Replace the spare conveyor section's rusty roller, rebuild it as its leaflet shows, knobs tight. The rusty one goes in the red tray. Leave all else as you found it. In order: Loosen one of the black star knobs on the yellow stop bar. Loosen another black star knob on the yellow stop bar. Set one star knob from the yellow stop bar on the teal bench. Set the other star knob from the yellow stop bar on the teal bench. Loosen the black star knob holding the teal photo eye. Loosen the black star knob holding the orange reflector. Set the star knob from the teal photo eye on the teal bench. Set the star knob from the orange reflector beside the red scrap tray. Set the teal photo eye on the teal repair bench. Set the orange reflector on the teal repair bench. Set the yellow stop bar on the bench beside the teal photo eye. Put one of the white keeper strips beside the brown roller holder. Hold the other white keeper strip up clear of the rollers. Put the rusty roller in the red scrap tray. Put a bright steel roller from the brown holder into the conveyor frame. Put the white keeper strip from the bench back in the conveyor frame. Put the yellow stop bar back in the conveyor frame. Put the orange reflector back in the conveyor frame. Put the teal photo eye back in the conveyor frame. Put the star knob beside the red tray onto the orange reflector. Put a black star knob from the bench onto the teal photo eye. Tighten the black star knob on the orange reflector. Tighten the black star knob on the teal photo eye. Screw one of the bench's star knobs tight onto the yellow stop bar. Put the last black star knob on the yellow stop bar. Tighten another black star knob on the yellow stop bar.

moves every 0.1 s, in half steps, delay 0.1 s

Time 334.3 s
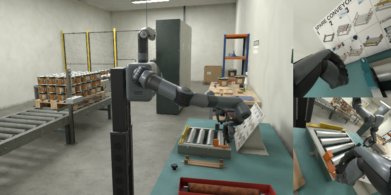C511 R621633598500600500479500598031t516522624i526569625m506569625r486543557e547560563 L644631694500600499402500482028t517477623i525435624m506431625r487458559e549588743

L514500424502430500500i500503499m500507498r500500498e553508384
Rt502512498i500494499 L508506446502452500500
Rt502515497i500493499m500494499 L503508470502474500500
L502506490502490500500r500499500
Rt501514497m500494498 L500502500t501492499i500502500m500506498
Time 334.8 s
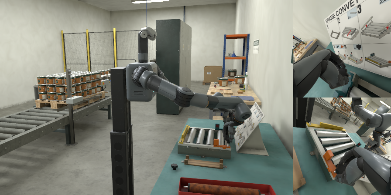C511 R621633598500600500479500598030t517522624i526569625m506569625r486543556e547560563 L647632679500600500420500440027t517477623i525435624m506432625r486458557e557589723

Rt501511497m500495498 L500498500500500500500t501494499m500505498
Rt501509498i500494498 Lm500505499
Rt501508499i500495499m500496499 L500500498t500495499i500501500m500504499r500501501
R498500500t501511498i500494499m500495499 L500500498502500500500
R498502502t502517496i499492498m500493498 L502502498t500496500r500501502
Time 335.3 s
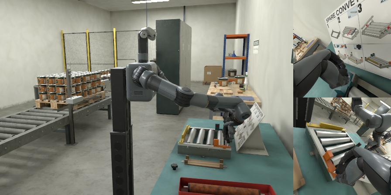C511 R621633598500600500479500598031t517522624i526569625m506569625r486543556e547560563 L647632679500600500420500440028t517478623i525435625m506432625r486457557e557589723

R498506504 L504504498504500502500i500501500r500501502
R498510504t501514497m500494498 L504508498r500501502
R498512500 L502510498m500503499r500500502
R498512498 L500514500t500497499r500500502
R500514500i500493499 L498514500i500500499
